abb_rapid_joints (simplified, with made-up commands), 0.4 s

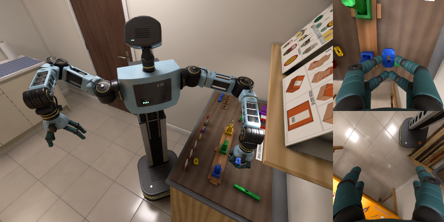R joints 63 135 -48 135 -62 92 98, 224 -430 1196, 0 0 -100, 0 100 0, 112, tips 19 -66 131, 19 66 131, -19 66 131, -19 -66 131. L joints 75 63 -83 96 -98 84 81, 486 328 1004, 0 1 -100, 67 74 1, 20, tips 19 18 130, 19 -18 130, -19 -5 127, -19 7 127. Torso joints 810. Base. Camera 776 -111 1725, -73 19 -66, 29 96 -3
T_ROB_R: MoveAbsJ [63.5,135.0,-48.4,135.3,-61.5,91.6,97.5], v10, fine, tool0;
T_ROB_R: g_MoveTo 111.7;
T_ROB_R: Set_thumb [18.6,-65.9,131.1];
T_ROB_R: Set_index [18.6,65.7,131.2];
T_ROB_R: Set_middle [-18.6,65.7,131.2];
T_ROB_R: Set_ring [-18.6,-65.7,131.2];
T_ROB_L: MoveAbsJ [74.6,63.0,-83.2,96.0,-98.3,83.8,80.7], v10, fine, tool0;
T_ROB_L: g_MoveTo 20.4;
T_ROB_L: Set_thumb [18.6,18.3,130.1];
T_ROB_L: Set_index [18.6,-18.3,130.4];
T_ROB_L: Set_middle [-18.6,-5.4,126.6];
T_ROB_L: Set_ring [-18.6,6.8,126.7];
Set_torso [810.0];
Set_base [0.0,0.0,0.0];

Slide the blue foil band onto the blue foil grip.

T_ROB_R: MoveAbsJ [63.6,135.0,-48.3,135.3,-61.4,91.7,97.5], v10, fine, tool0;
T_ROB_R: Set_thumb [18.6,-65.8,131.2];
T_ROB_L: MoveAbsJ [78.0,54.6,-82.8,99.5,-97.4,88.2,89.7], v200, fine, tool0;
T_ROB_L: g_MoveTo 5.8;
T_ROB_L: Set_thumb [18.5,6.5,126.1];
T_ROB_L: Set_index [18.6,-0.3,123.6];
T_ROB_L: Set_middle [-18.6,0.5,123.6];
T_ROB_L: Set_ring [-18.6,1.2,124.2];
Set_base [0.1,0.0,0.0];
